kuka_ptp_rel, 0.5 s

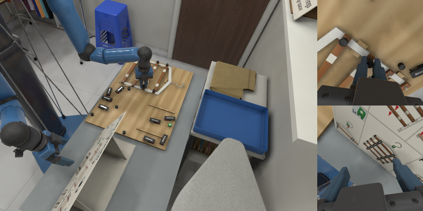R joints 30 -13 134 26 -111 -68, 365 -276 136, 33 29 -90, 75 -66 6, 94. L joints 7 8 100 0 -109 -67, 479 266 52, 0 0 -100, -86 -51 0, 15. Torso joints 670. Base. Camera 770 -510 920, -14 60 -78, 94 33 8

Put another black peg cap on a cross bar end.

R: PTP_REL {A1 -0.30, A2 0.17, A3 -0.18, A4 -0.13, A5 0.04, A6 0.23}
L: PTP_REL {A1 0.00, A2 -0.20, A3 -2.70, A4 0.02, A5 2.80, A6 0.00}
L: GRIP(0.0)
